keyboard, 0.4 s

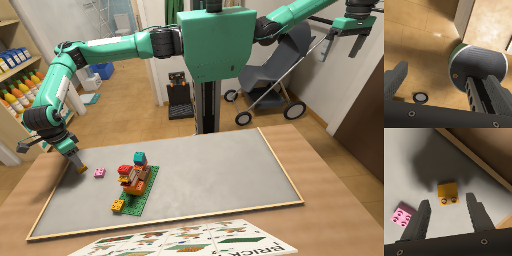R -482 506 433, 1 100 -1, -80 1 59, 50. L 515 247 655, 0 100 0, -99 0 -17, 110. Base. Camera 567, -4 65 76, 100 7 0

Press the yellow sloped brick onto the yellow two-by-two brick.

R> d1 f27 w1
